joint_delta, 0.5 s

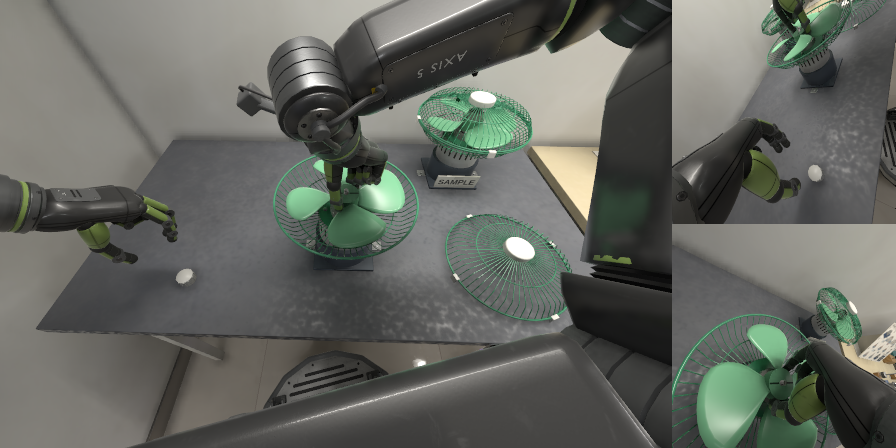R joints 129 22 -110 120 -80 95 -49, 376 -99 171, -13 2 -99, 72 -69 -10, 26, tips 15 20 124, 15 79 126, 6 45 63, -10 43 56, -22 42 51. L joints 80 80 -67 127 102 -65 -9, 372 240 136, 0 0 -100, -58 82 0, 47, tips 15 -15 125, 24 -77 126, 6 -77 125, -10 -40 66, -21 -39 60. Torso joints 280. Base. Camera 93 -15 480, 58 -13 -80, -22 -98 0

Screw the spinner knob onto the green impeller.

R530518509496516510462511t500491500i500504500m500499509r500497507l501497507 L417510452513417597494495t500497500i500502500m500502500r500500501l500500500 B500500500
